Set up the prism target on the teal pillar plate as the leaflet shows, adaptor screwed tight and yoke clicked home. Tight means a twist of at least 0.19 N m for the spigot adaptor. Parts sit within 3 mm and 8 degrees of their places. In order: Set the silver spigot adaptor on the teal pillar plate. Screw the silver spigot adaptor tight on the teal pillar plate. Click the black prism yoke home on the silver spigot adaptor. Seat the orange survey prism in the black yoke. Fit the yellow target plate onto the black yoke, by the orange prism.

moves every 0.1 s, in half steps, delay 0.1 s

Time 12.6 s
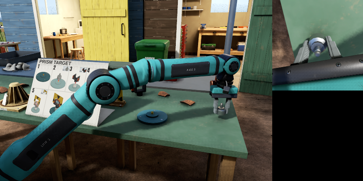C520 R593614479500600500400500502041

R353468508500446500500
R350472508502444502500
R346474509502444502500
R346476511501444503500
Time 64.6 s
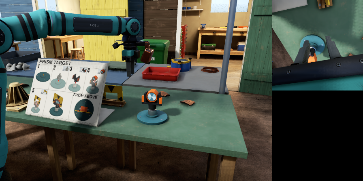C520 R486576511500600500529500596040

R395536588
R408542576
R435542553
R461538531
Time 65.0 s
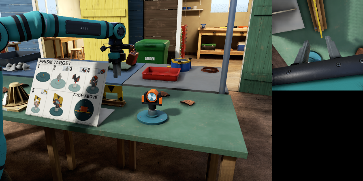C520 R469582526501600500529500596040

R483524512
hold
hold
hold
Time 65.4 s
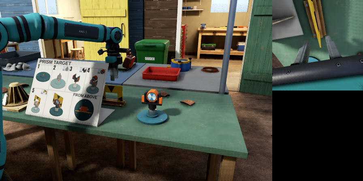C520 R466586529500600500529500596040

R498520499
R498542499
R498562499
R498568499
R498556499
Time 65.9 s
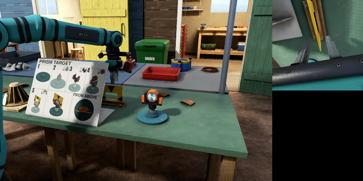C520 R466593529500600500529500596040

R498540499
R498518499
hold
R498500499
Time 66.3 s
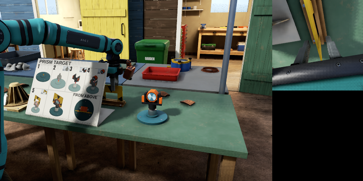C520 R466601529500600500529500596040

R498498499500500500460
hold
hold
hold
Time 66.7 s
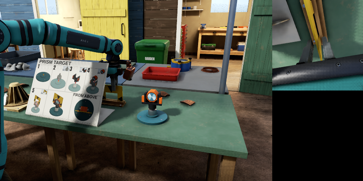C520 R466601529500600500529500596012

hold
hold
R499474498
R499448498
R506406492
